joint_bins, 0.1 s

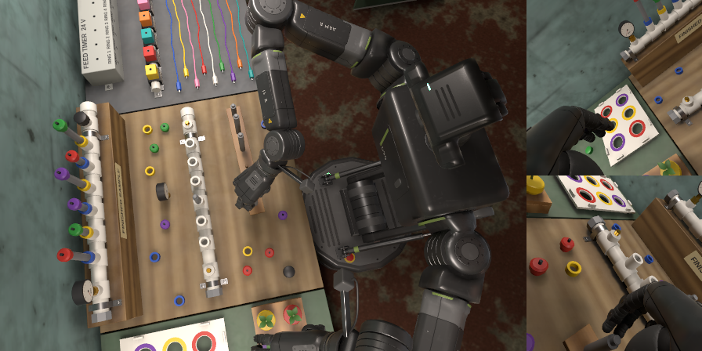R joints 117 29 -106 123 63 -61 74, 445 -7 69, 0 0 -100, 87 50 -1, 20, tips 15 29 124, 24 64 126, 6 66 125, -10 40 66, -21 39 59. L joints 98 59 -36 115 81 -115 45, 434 306 294, 0 0 -100, -100 0 0, 96, tips 15 12 123, 21 -106 124, 4 -106 125, -13 -107 122, -28 -104 102. Torso joints 180. Base. Camera 464 193 991, -6 -27 -96, -98 19 0

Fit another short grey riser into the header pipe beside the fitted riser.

128 128 128 128 128 128 128 34 128 128 128 128 127 128 128 127 128 128 128 128 128 128 128 128 128 128 128 128 128 128 255 128 128 128 128 128 128 128 128 128 128 128 128 128 128 128 128 128 128 128
